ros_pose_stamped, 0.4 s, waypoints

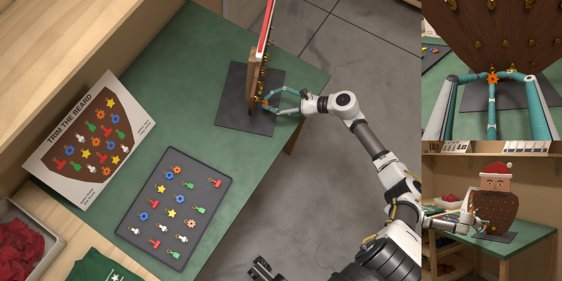R 606 -487 81, 75 47 -46, 26 -85 -45, 21, tips 0 -15 199, 15 10 199, -15 9 199. Base. Camera 195 87 1415, 31 -23 -93, -66 -75 -3
pose: {position: {x: 0.6063, y: -0.4868, z: 0.0807}, orientation: {x: -0.854, y: -0.011, z: -0.445, w: 0.270}}
gripper: {position: 0.0205}
thumb: {thumb_x: 0.0000, thumb_y: -0.0146, thumb_z: 0.1988}
index: {index_x: 0.0154, index_y: 0.0100, index_z: 0.1989}
middle: {middle_x: -0.0145, middle_y: 0.0089, middle_z: 0.1989}
base: {forward: 0.0000, left: 0.0000, turn_left: 0.000}

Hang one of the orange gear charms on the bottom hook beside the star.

pose: {position: {x: 0.6187, y: -0.4787, z: 0.0761}, orientation: {x: -0.854, y: -0.011, z: -0.445, w: 0.269}}
gripper: {position: 0.0056}
thumb: {thumb_x: 0.0000, thumb_y: -0.0057, thumb_z: 0.1960}
index: {index_x: 0.0008, index_y: 0.0025, index_z: 0.1939}
middle: {middle_x: -0.0015, middle_y: 0.0025, middle_z: 0.1948}
